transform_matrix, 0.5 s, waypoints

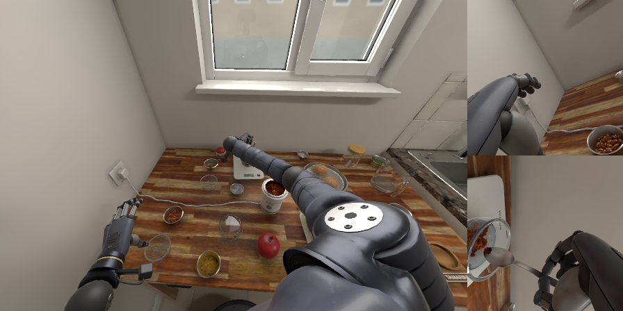R 604 -553 140, -33 -77 -55, 93 -37 -3, 0, tips 18 35 106, 19 53 108, 7 45 65, -10 42 58, -22 41 53. L 497 44 173, 54 -37 -76, -73 24 -64, 96, tips 15 23 117, 21 -117 117, 4 -117 118, -13 -118 115, -27 -112 97. Base. Head -37 41. Camera 118 -51 681, 60 -45 -66, -60 -80 0
right matrix: 0.180 0.927 -0.329 0.604 0.519 -0.374 -0.769 -0.553 -0.836 -0.032 -0.548 0.140; gripper: 0.000; thumb: 0.018 0.035 0.106; index: 0.019 0.053 0.108; middle: 0.007 0.045 0.065; ring: -0.010 0.042 0.058; little: -0.022 0.041 0.053
left matrix: -0.420 -0.732 0.536 0.497 -0.897 0.244 -0.369 0.044 0.139 -0.636 -0.759 0.173; gripper: 0.096; thumb: 0.015 0.023 0.117; index: 0.021 -0.117 0.117; middle: 0.004 -0.117 0.118; ring: -0.013 -0.118 0.115; little: -0.027 -0.112 0.097
base: 0.000 0.000 0.000
head: -0.640 0.717

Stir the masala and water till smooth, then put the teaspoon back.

right thumb: 0.018 0.039 0.105; index: 0.019 0.050 0.106; little: -0.021 0.041 0.053
left matrix: -0.420 -0.733 0.534 0.497 -0.896 0.242 -0.372 0.044 0.143 -0.635 -0.759 0.173; little: -0.028 -0.114 0.095
base: 0.000 0.000 0.001
